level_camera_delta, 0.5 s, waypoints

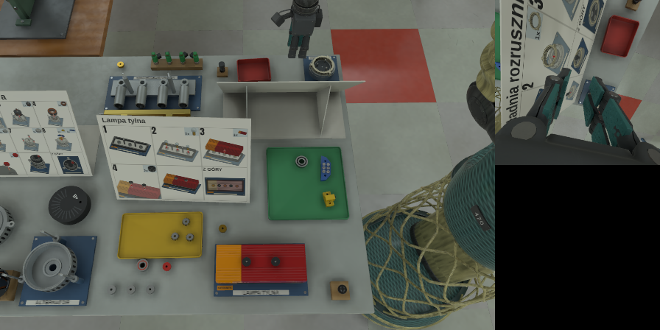R 140 864 766, -2 100 1, 1 -1 100, 32. Base. Camera 1146, 0 91 41, 100 0 0

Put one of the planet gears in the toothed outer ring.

R409463391499501499499 B500500500
